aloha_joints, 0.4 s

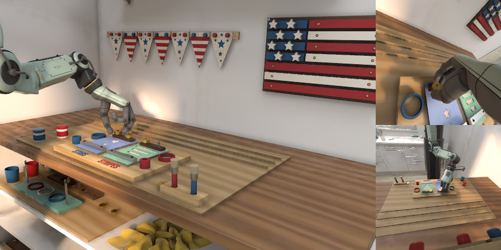R joints -49 10 85 -35 -77 64, 504 326 66, 3 -1 -100, 97 -23 3, 29, tips 19 32 149, 31 80 150, 8 80 150, -13 48 80. Torso joints 780. Base. Camera 192 -825 380, 45 86 -24, 89 -45 2
[-0.855, 0.168, 1.491, -0.604, -1.352, 1.125, 0.25, 0.019, 0.032, 0.149, 0.031, 0.080, 0.150, 0.008, 0.080, 0.150, -0.013, 0.048, 0.080, 0.780, 0.000, 0.000, 0.000]

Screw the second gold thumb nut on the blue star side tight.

[-0.732, 0.068, 1.614, -0.329, -1.083, 0.544, 0.25, 0.019, 0.032, 0.149, 0.031, 0.080, 0.150, 0.008, 0.080, 0.150, -0.013, 0.048, 0.079, 0.780, 0.000, 0.000, 0.000]
